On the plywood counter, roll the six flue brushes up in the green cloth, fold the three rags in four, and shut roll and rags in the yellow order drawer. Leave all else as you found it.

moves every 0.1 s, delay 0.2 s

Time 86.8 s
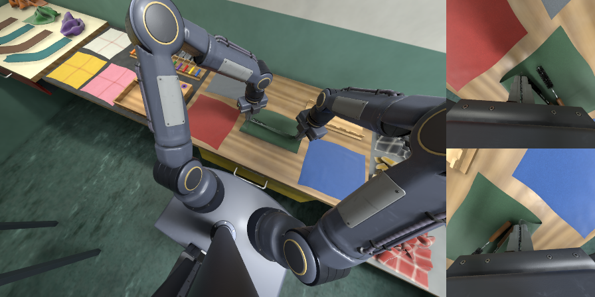C567 R584646329500600500533500406002e577536270 L531645354500600500594500533002e470543333 E530566

hold
hold
R500499500500503500500 L500499500500497500500
R501500500500506500500 L500500501500494500500
R501500501500509500500 L501500501500490500500
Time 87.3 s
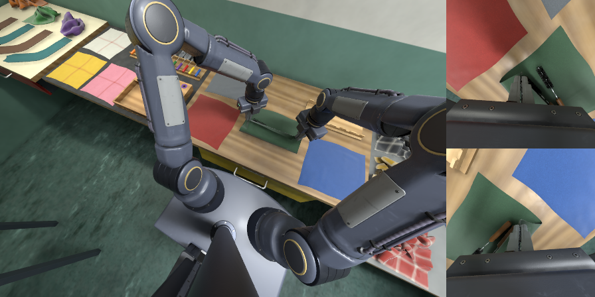C567 R584646329500600500532500405002e577536270 L531645354500600500594500534002e470543333 E530566

R501500502500512500500 L501500501501488500500
R501500502500515500500 L501500502501485500500
R502501502500518500500 L501501503500482500500
R502501503500519500500 L502501503500481500500
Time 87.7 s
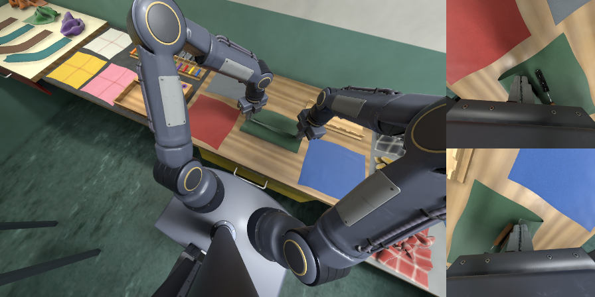C567 R585646330500600500515500401002e575536271 L532645355500600500586500550002e471542333 E530566

R502501503500519500500 L501501503500481500500
R502500503500519500500 L502500503500482500500
R502500503500519499500 L501500503500481500500
R501501503500519499500e497502505 L502500503500481500500
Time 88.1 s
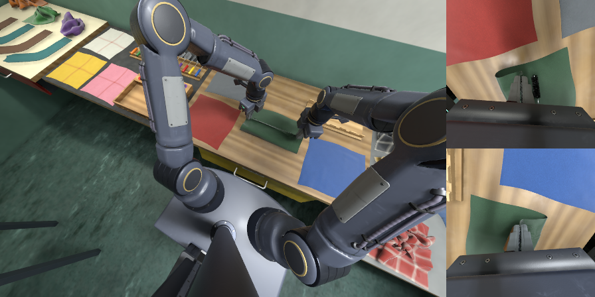C567 R586647332500600500488500401002e573537274 L533646357500600500570500572002e473542332 E530566

R502501503500518500500 L501501503501481500500e504502502
R503501503501518500500 L502501503501481500500
R502501502500519500500 L501501503500481500500
R501500502500519500500 L501500503500482500500
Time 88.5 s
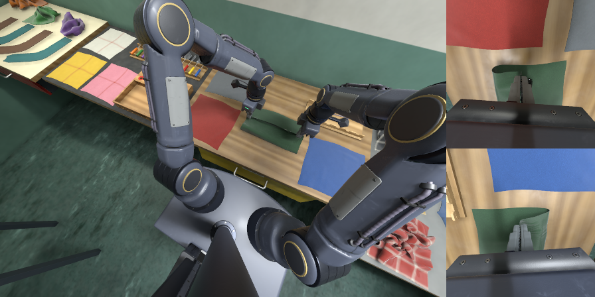C567 R586647334500600500461500408002e572538275 L533647358500600500547500588002e475542332 E530566

R502500503500519500500 L502500503500482500500
R502500503500518499500 L502501503500481500500
R502501503500518499500 L501501503500481500500
R502501503500519500500 L501501503501481500500
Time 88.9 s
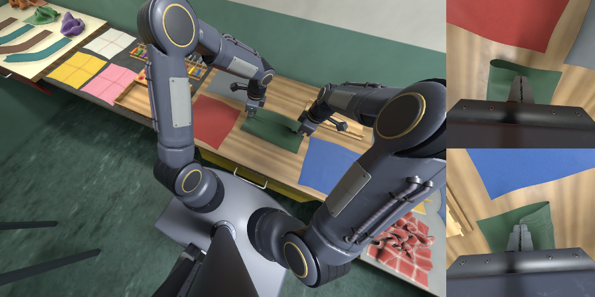C567 R587648335500600500438500422002e569539278 L534647360500600500521500598002e477542332 E530566

R502501503501519500500 L502500503501482500500
R502501503501519500500 L502500503500481500500
R502501502500518500500 L502500503500482500500
R501500502500517500500 L501501502500483501500
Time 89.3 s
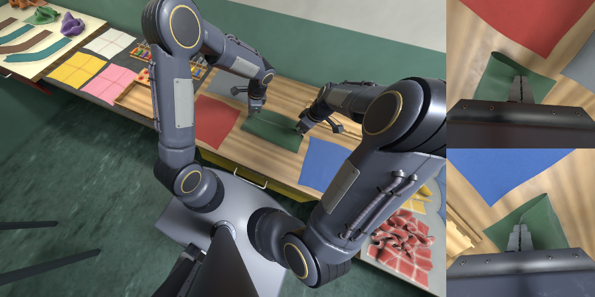C567 R588648337500600500419500442002e566540280 L535648362500600500494500600002e480542331 E530566

R501500502500514500500 L501500502500486500500
R501500502500511500500 L501500501500489500500
R501500501500508500500 L500500501500492500500
hold
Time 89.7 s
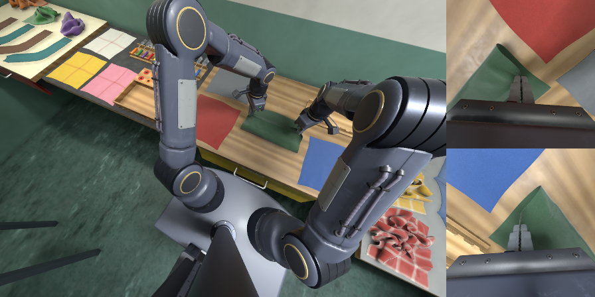C567 R588649338500600500408500460002e564541282 L536648363500600500473500596002e482542331 E530566

hold
hold
hold
hold
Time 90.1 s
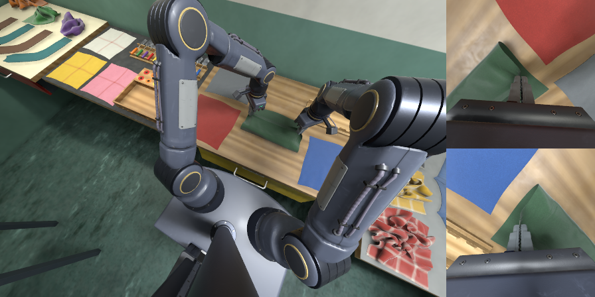C567 R588649338500600500407500463002e564541282 L536648363500600499470500595002e482542331 E530566

R501500501 L501500501
R502502503 L502502503e507501499
R503503504 L502503505e510502499
R503504505 L503503506e510503501
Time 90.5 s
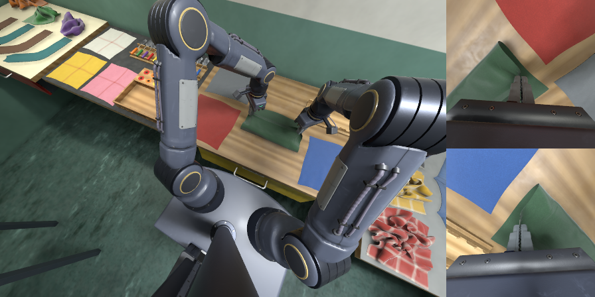C567 R589649339500600500407500463002e564542283 L536649364500600499470501595002e483542331 E530566

R503505507 L503504507
R504507507 L503507506
R504508505 L503508506
R503508504 L502508505
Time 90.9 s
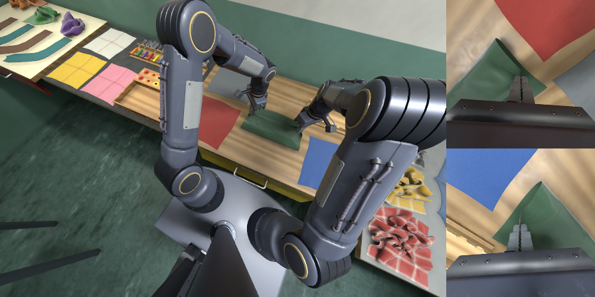C567 R590652342500600500407500463002e565544286 L537651367500600499470501595002e486544332 E530566

R501508503 L501508503
R501507502 L501507502
R501506501 L501506501
R501504500 L500505500
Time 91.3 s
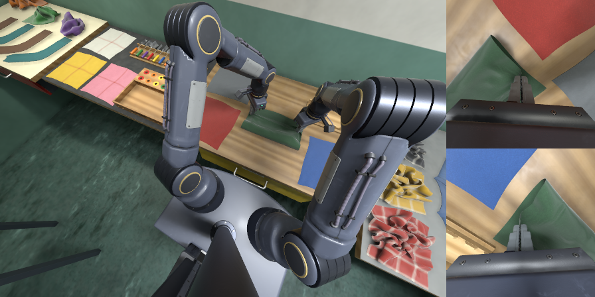C567 R591655344500600500407500463002e565547288 L538655368500600499470501595002e488546334 E530566

R500502500
hold
hold
hold
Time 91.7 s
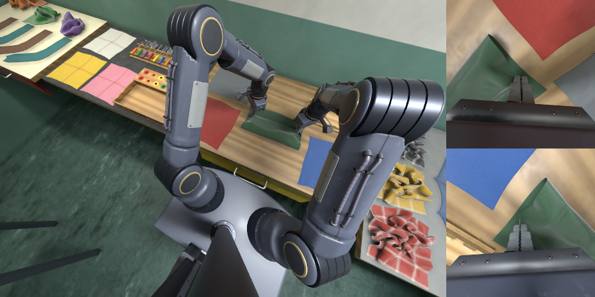C567 R591657344500600500407500463002e566548289 L538656369500600500470500595002e489547334 E530566

L500499500
hold
hold
hold
hold
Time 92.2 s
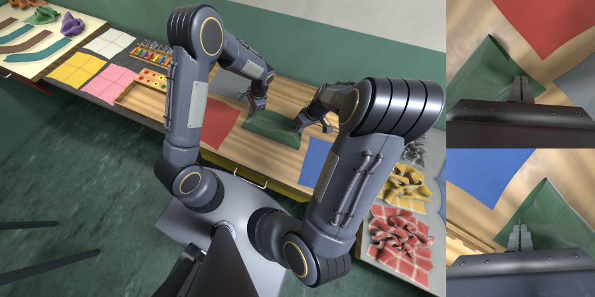C567 R591657344500600500407500463002e566548289 L538656369500600500470500595002e489547334 E530566

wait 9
R500499499500498500500 L500499499500502500500
R500498500500494499500 L500498500500506500500
R501498500500491499500 L500498501501509500500
R501498501500488500500 L500498501501512500500
R502497501500485500500 L501497500500515500500
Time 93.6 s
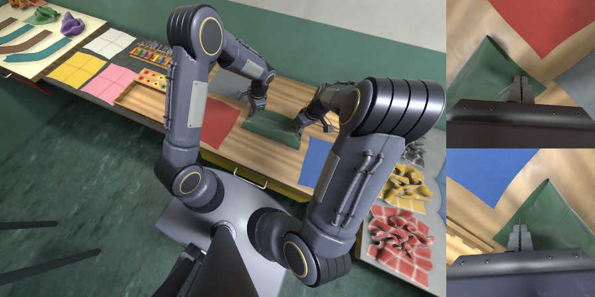C567 R591656344500600500410500456002e566547289 L538656369500600500477500597002e489547335 E530566

R501497501500482500500 L501496501500518500500
R501497501500481500500 L501497502500519500500
R501497502500481500500 L501497502500519500500
R502497502500481500500 L501497502500519500500
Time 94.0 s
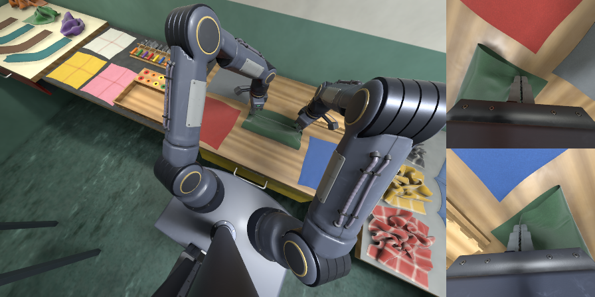C567 R592655345500600500423500436002e569547288 L539655370500600500502500600002e487547336 E530566

R501497502500481500500 L501497502500519500500
R501498501500481500500 L501498502500519500500
R501499501500481500500 L501499501500519500500e496506507
R501499501500482500500 L501499501500519500500
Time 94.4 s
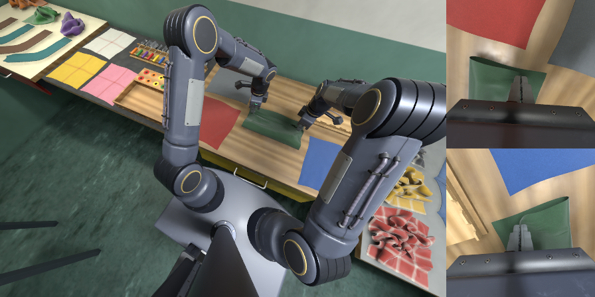C567 R592654346500600500444500417002e572547288 L539654371500600500529500596002e486549337 E530566

R501499501500482500500 L501500501500518500500
R501499501500481500500 L501500501500518500500
R501500501500481500500 L501500501500519500500
R501500501500481500500 L500500501500519500500
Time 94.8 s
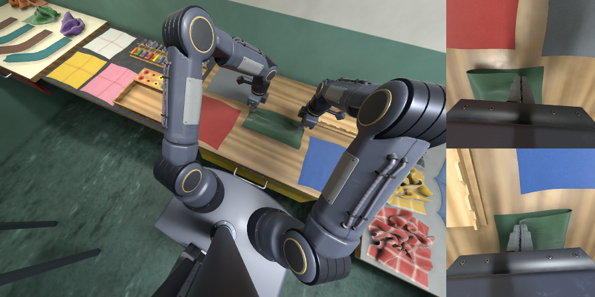C567 R593654347500600500468500405002e575548287 L540654372500600500554500584002e484550339 E530566

R501501500500481500500 L500500500500519500500
R501500501501481500500 L500500501500519500500
R500500501501482500500 L501500501500518500500
R501501501500482500500 L501500501501518500500
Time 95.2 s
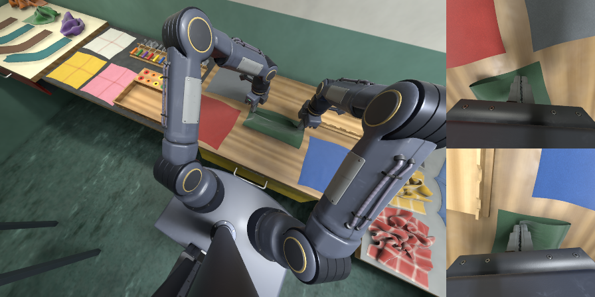C567 R593655348500600500496500400002e578548287 L540654373500600500575501566002e483552341 E530566

R501501501500482500500 L501500501501518500500
R500500500500484500500 L501500500500516500500e496506507
R500500500500486500500 L500500500500514500500
R500500500500489500500 L500500500500511500500
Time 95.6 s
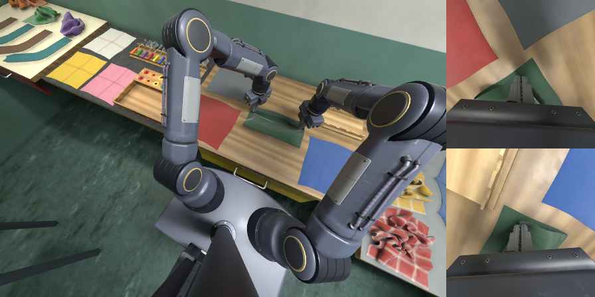C567 R593655348500600500521500402002e581549287 L541655373500600500589500545002e482553343 E530566

R500500500500492500500 L500500500500508500500
R501499500500496500500 L500500500500504500500
hold
L500499499
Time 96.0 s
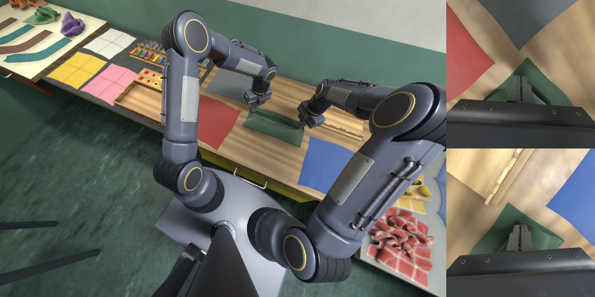C567 R594656349500600500533500406002e582550287 L541655374500600500594500534002e481555344 E530566

hold
hold
hold
R499500499500504500500 L500499499500495500500
R499500499500510500500 L500500499500490500500
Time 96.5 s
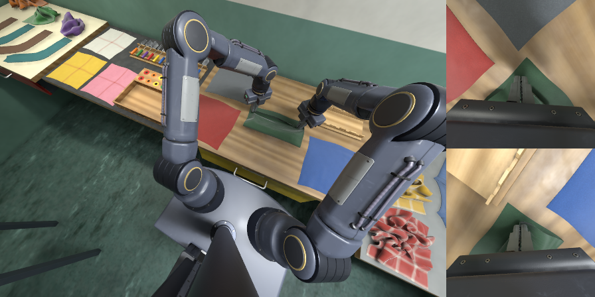C567 R594656349500600500533500406002e582550287 L541655374500600500594500534002e481555344 E530566

R500500499500515500500 L500500499500486500500
R500500499500517500500 L500500500500484500500
R500500499500517500500 L500500500500482500500
R500500500500518500500 L500501499500481500500
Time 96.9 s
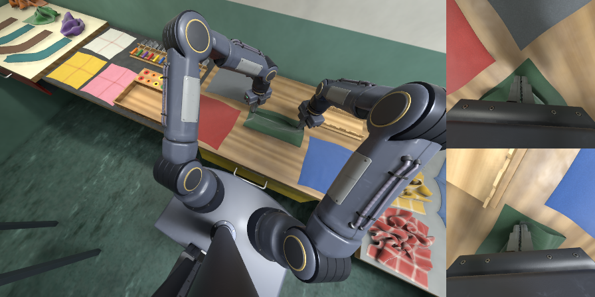C567 R594656349500600500518500402002e580550288 L541655374499600500588500548002e482554343 E530566

R500500500501518500500 L500501499501482500500
R500500499500518499500 L500500499500482500500
R500500499500518499500 L500500499500482500500
R500500499500519500500 L500500500500482500500
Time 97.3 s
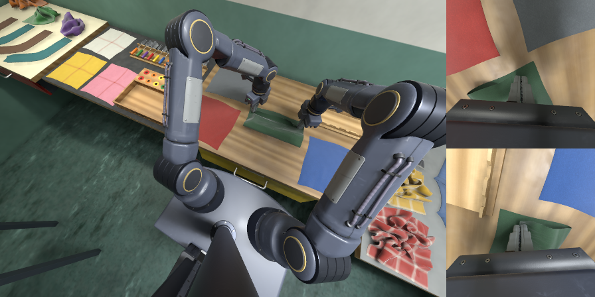C567 R594656349500600500492500400002e577550289 L541656374500600500572500569002e484553342 E530566

R500500499500519500500 L499501499500482500500
R500500499500518500500 L500500499500482500500e502501499
R500500500500518500500 L500500499501482500500
R500500500500518500500 L500500500501482500500
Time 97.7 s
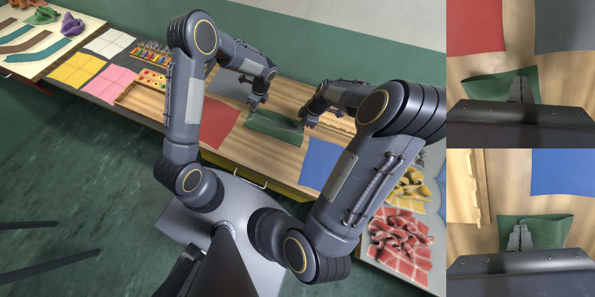C567 R594657349500600500466500406002e575550290 L541656374500600500552501586002e486552341 E530566

R500500499500518500500 L500501499500482500500
R500501499501518500500 L499502499500482500500
R500501499501518500500 L500502499500481500500
R500501499500518500500 L500501500500482500500
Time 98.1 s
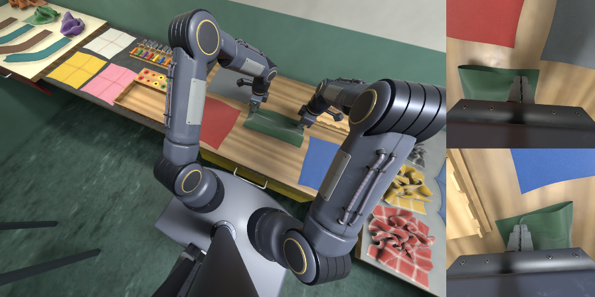C567 R594657349500600500442500418002e572550290 L541657374500600500527500596002e488551340 E530566

R500502499500518500500 L500501499500482500500
R500502499500518500500 L499501499500482500500
R500501499500518500500 L499501499500482500500
R500501499500518500500 L500501499500482500500
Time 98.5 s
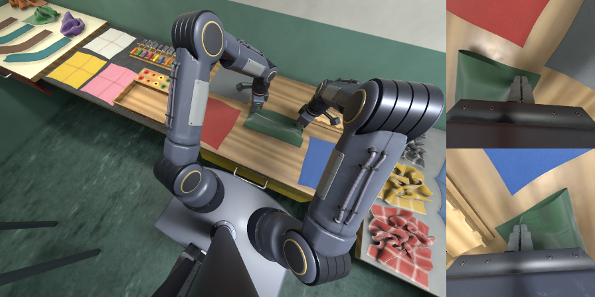C567 R594658349500600500423500436002e570551292 L541657374500600500501500600002e490551338 E530566

R499501499500517499500 L500502498500483500500e504501500
R499501497500515499500 L499502497501485500500
R497501494500510500500 L497501495501490500500
R496500491 L496500492
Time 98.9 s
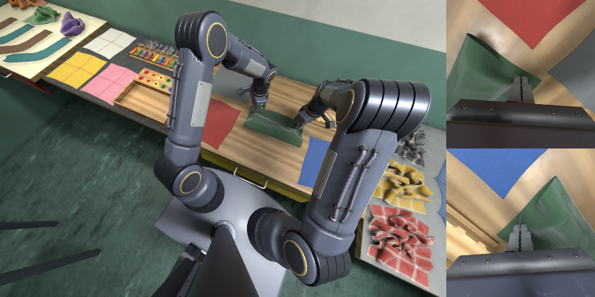C567 R594658349500600500409500458002e567552293 L541658374500600499476501597002e491550337 E530566

R495499491 L495500490
R495500490 L495500490
R496500490 L495500491e503496494
R497499491 L495500491e505495493
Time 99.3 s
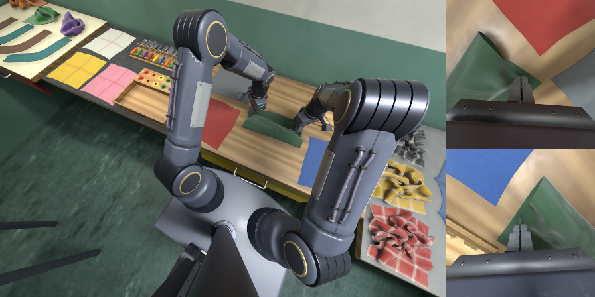C567 R592659346500600500407500463002e565550291 L539659371500600500470500595002e491548336 E530566

R497499493 L496500492
R498499494 L497500494
R498500496
hold
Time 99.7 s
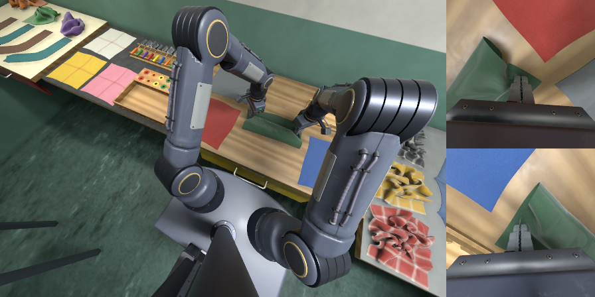C567 R591659343500600500407500463002e565548290 L538659368500600500470500595002e491546333 E530566

hold
hold
hold
hold
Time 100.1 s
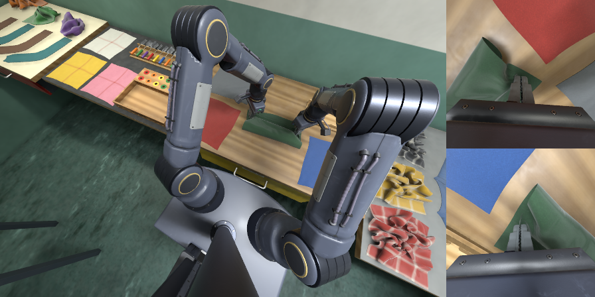C567 R591659343500600500407500463002e565548289 L538659367500600500470500595002e491546333 E530566

hold
hold
hold
hold
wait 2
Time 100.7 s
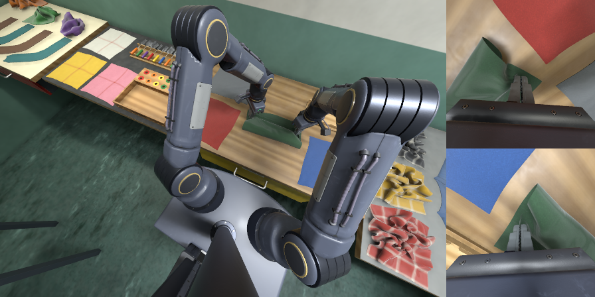C567 R591659343500600500407500463002e565548290 L538659367500600500470500595002e491546333 E530566

hold
hold
hold
R500499499
R500498499 L499498499
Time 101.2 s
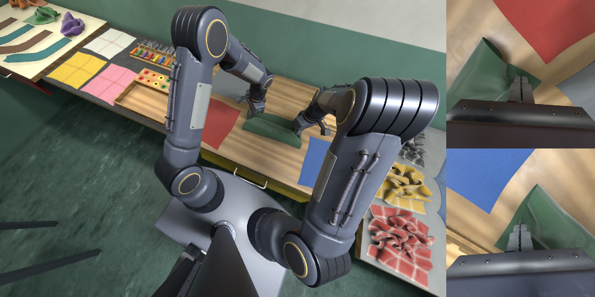C567 R591659343500600500407500463002e565548290 L538659367500600500470500595002e491546333 E530566

L499496499
R500498498 L498496498
R499498497 L498497496
R499498497 L497499494
R499499497 L497499493e503498496
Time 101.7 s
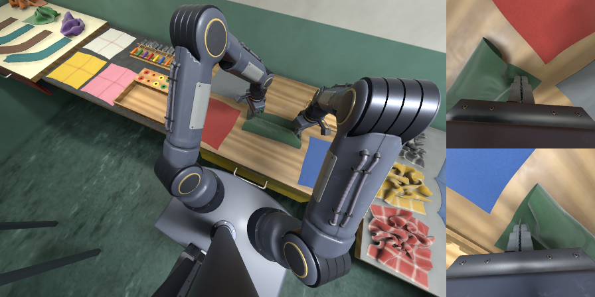C567 R590658342500600500407500463002e565547289 L537658367500600500470500595002e491545332 E530566

R499499496 L497499493e505498495
R499499496 L497499494500500501500e504498495
R498499496 L497500494e502498496
R498500496 L496500494e501498497
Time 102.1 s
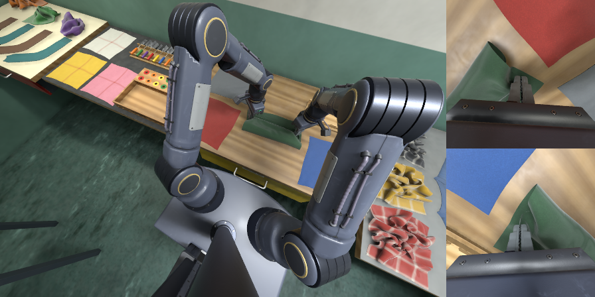C567 R590658341500600500407500463002e564547288 L536657365500600500470500595002e491544330 E530566

R499500496 L497499494
L498499495
R500499498
hold
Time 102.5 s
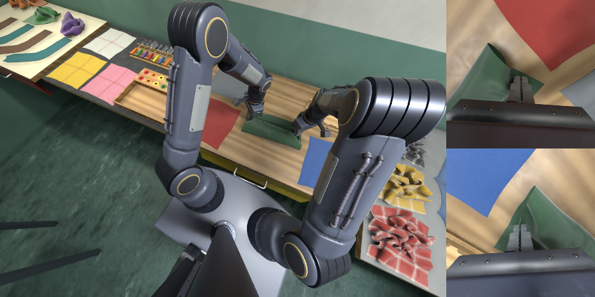C567 R590658340500600500407500463002e564546288 L535657363500600500470500595002e491543329 E530566

hold
hold
hold
hold
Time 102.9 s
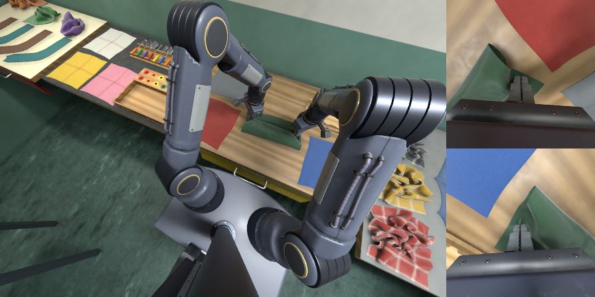C567 R589658340500600500407500463002e564546288 L535657362500600500470500595002e491543329 E530566

hold
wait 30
R500498501 L500498501
R501496502 L502496503
R502493503 L503492504
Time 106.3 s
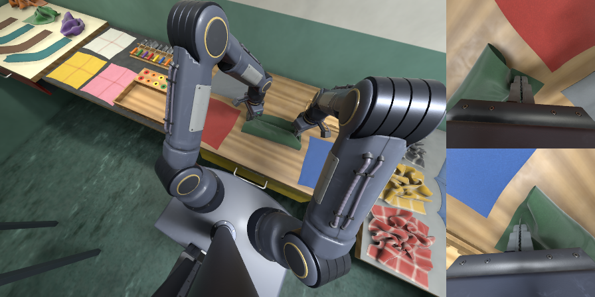C567 R589658340500600500407500463002e564546288 L535657362500600500470500595002e491543329 E530566

R502489503500499500500 L503489504500501500500
R501484501500496500500 L502484501500504500500
R501481498500493500500 L499482496500507500500
R499480494500492500500 L497480490500508500500
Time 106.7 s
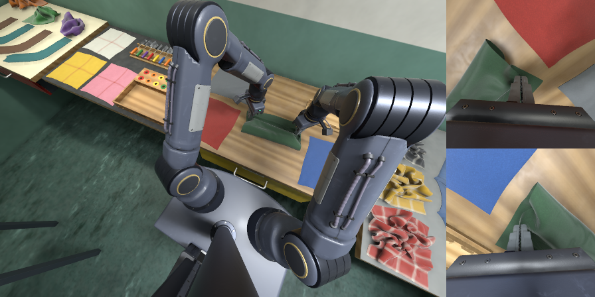C567 R590655341500600500407500462002e564545286 L536654364499600500471500596002e490542328 E530566

R498482491500490500500 L496482487500509500500
R496485488500487500500 L495485485500512500500
R496488487500484500500 L495488484500515500500
R495490485500482500500 L494490483500515500500
